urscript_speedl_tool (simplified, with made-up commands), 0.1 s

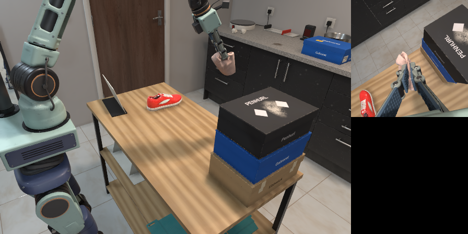R 189 316 963, 50 85 15, 28 0 -96, 6. Base. Camera 762, 1 53 84, 100 -2 0

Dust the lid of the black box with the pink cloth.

speedl(in_tool([0.104, 0.243, 0.062, -0.23, -0.01, 0.32]), a=5)
rq_move(242)
set_base([0.000, 0.000, 0.00])
